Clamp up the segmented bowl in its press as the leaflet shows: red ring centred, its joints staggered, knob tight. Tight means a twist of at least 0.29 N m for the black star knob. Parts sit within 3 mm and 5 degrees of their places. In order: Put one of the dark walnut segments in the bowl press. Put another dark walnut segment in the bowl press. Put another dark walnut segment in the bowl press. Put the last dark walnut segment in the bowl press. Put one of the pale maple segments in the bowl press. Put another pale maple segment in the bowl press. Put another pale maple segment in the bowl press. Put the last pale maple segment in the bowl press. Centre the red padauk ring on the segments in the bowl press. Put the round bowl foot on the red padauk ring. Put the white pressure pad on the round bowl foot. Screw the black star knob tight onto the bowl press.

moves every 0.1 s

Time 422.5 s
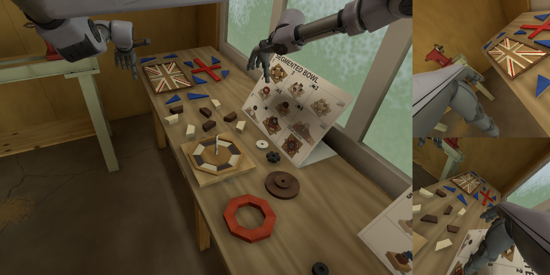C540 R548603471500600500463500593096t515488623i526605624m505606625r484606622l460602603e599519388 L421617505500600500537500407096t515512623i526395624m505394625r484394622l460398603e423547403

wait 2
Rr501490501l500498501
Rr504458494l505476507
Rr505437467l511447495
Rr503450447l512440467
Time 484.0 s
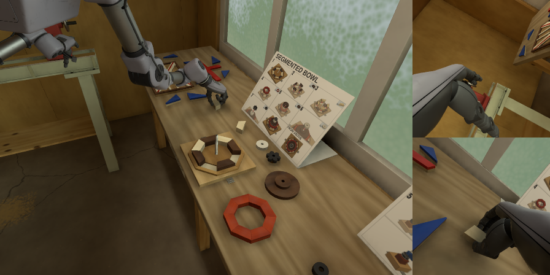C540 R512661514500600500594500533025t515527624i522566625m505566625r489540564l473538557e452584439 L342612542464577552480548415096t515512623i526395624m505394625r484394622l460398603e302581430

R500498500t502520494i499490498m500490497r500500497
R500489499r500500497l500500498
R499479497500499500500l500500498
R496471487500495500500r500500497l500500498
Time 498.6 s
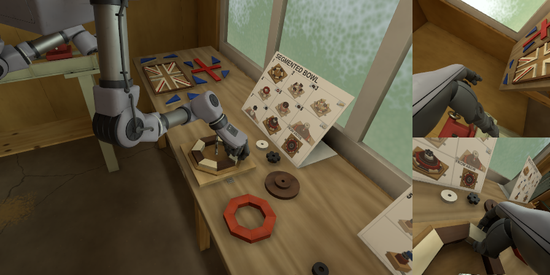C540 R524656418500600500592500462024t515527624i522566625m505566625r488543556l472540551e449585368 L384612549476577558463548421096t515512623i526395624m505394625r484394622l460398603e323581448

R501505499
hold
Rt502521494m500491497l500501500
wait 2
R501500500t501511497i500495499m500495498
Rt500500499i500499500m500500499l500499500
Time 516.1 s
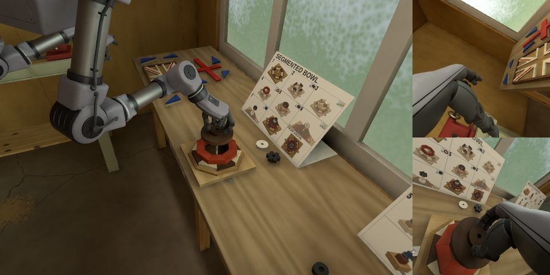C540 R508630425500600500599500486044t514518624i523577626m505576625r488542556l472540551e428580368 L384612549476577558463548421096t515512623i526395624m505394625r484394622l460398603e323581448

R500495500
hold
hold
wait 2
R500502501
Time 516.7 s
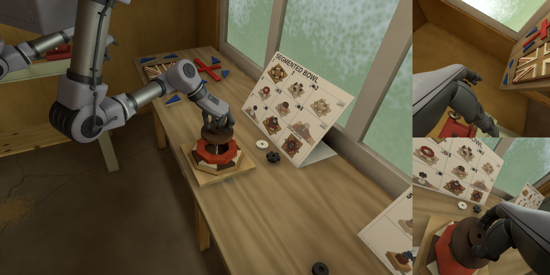C540 R508630425501600499599499485044t514518624i523577626m505576625r488542556l472540551e427580369 L384612549476577558463548421096t515512623i526395624m505394625r484394622l460398603e323581448

R500504501
R500505500
R500504500
R500504499t505530492r500501500
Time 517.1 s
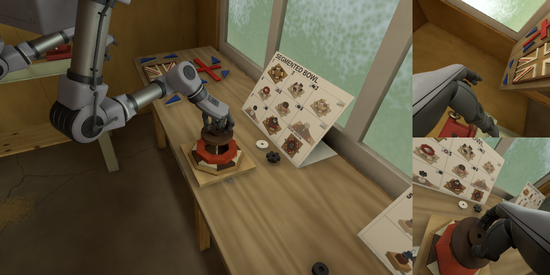C540 R508631425501600500599499485044t514518624i523577626m505576625r488542556l472540551e427580369 L384612549476577558463548421096t515512623i526395624m505394625r484394622l460398603e323581448

R500504500
hold
hold
hold
hold
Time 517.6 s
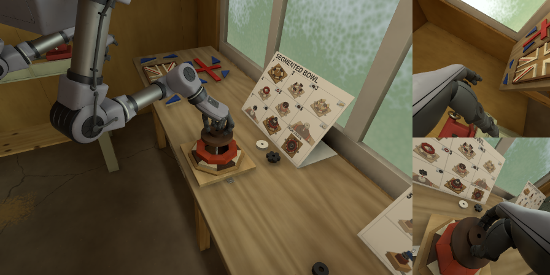C540 R508633425500600499599499485044t515518625i523577626m505576625r488543556l472540551e427580369 L384612549476577558463548421096t515512623i526395624m505394625r484394622l460398603e323581448

R501507500
R501514500
R501519500t502530492
R500519500501500500500
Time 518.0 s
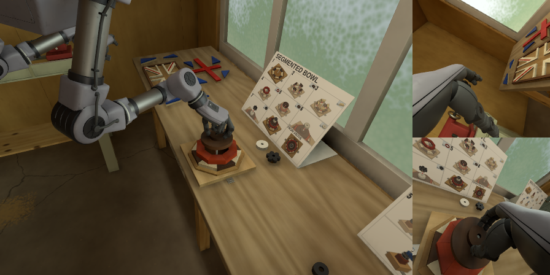C540 R508637425500600499599500485044t515518625i523577626m505576625r488543556l472540551e428580368 L384612549476577558463548421096t515512623i526395624m505394625r484394622l460398603e323581448

R500516500
R500513500
R500510500
R501507500
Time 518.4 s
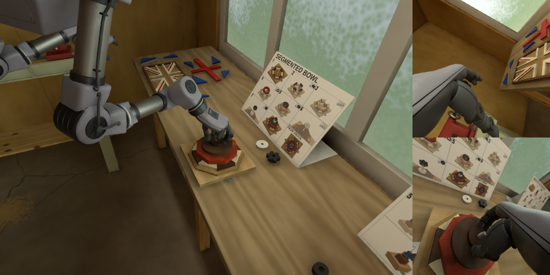C540 R508644425500600500599500485043t514518624i523577626m505576625r488543556l472540551e429581368 L384612549476577558463548421096t515512623i526395624m505394625r484394622l460398603e323581448

R501504500
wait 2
Rt502515497i499492499m500493499
R500500500t501500500i500500501m500499500
R500499500t500499500i500501500m500501500
hold
R500499500i500501500m500501500
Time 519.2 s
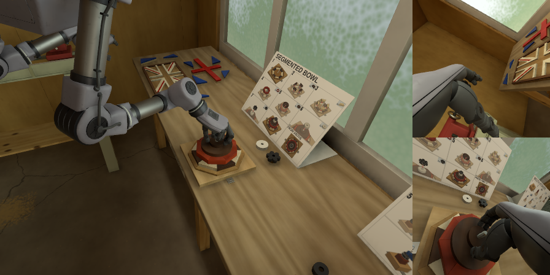C540 R508644425500600500599500485048t514515625i523578626m505578625r488543556l472540551e430581368 L384612549476577558463548421096t515512623i526395624m505394625r484394622l460398603e323581448

R500498500t500500499i500501500m500501500
Rt500496500i500505500m500505500
R500497500t501491500i501507500m500508500r500498504l500499504
R500488500t501490500i501509500m500509500r500497506
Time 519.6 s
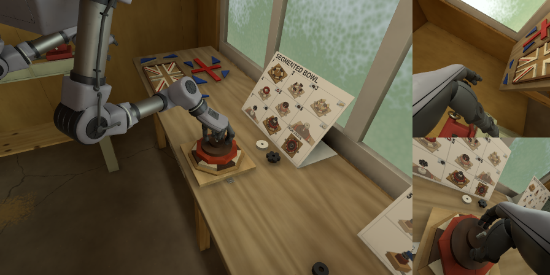C540 R508643425500600500599500485060t514509624i524584626m505584626r488542558l472540553e429581368 L384612549476577558463548421096t515512623i526395624m505394625r484394622l460398603e323581448

R503479502500502501500t501494500i500505500m500505500r500497507l500499504
R516481511500511501500t500498500r500499506l500499504
R531490522500521500500t500501500i500499499l500499504
R543503529499530500500t500501500l500499504
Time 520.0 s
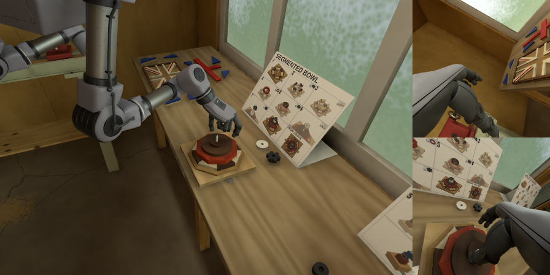C540 R514637429500600501596501471067t515506624i524587626m505587626r489540565l473538557e436585375 L384612549476577558463548421096t515512623i526395624m505394625r484394622l460398603e323581448

R551513530499535500500r500500501l500499502
R555517524499536500500
R558517517499536500500
R557516510500534500500
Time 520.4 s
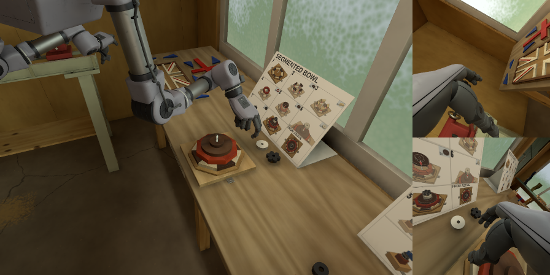C540 R539644439499600500564501423066t515506624i524586625m505587626r489540566l473538559e463590397 L384612549476577559463548421096t515512623i526395624m505394625r484394622l460398603e323581448

R553515506500531499500
R540511502499524499500
R525507501499516500500
R513504500500508500500
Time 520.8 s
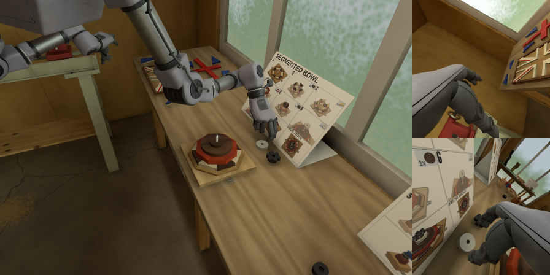C540 R554649440500600500537500407066t515506624i524587625m505587626r489540566l473538559e483585412 L384612549476577559463548421096t515512623i526395624m505394625r484394622l460398603e323581448

hold
hold
hold
R500500500
hold
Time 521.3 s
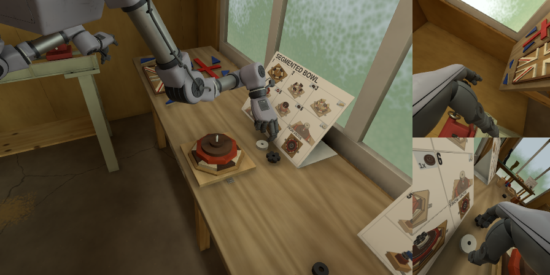C540 R555649440500600500537500407066t515506624i524587625m505587626r489540566l473538559e484584412 L384612549476577558463548421096t515512623i526395624m505394625r484394622l460398603e323581448

R500505500
R500515500
R499523500
R499526500
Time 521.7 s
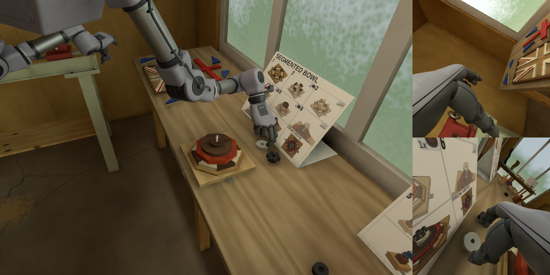C540 R555656440500600500537500407066t515506624i524587625m505587626r489540566l473538559e484583414 L384612549476577558463548421096t515512623i526395624m505394625r484394622l460398603e323581448

R499524500
R500520500
R500515500
R500507500
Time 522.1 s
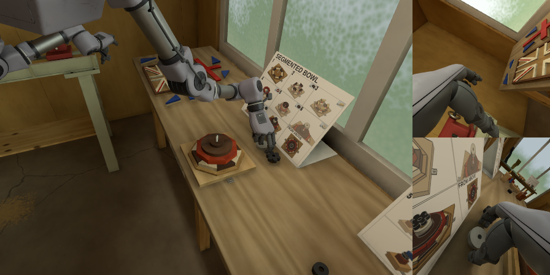C540 R555663440500600500537500407066t515506624i524587625m505587626r489540566l473538559e485582419 L384612549476577558463548421096t515512623i526395624m505394625r484394622l460398603e323581448

hold
hold
Rt500504500i500495500m500496500
Rt500507500i499492500m500493500
Rt500510500i499490500m500490500
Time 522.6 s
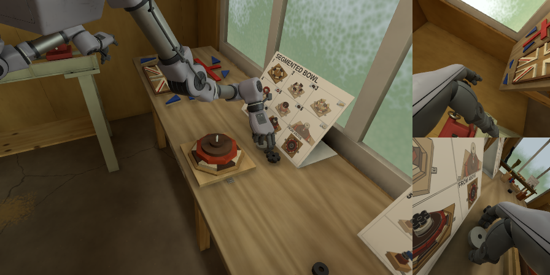C540 R555663440500600500537500407058t515510624i524582625m505584626r489540566l473538559e485582419 L384612549476577558463548421096t515512623i526395624m505394625r484394622l460398603e323581448

Rt500511500i499489500m500490500
Rt500511500i499490500m500489500
Rt500509500i500496500m500494500
Rt501500500i500499500m500499499
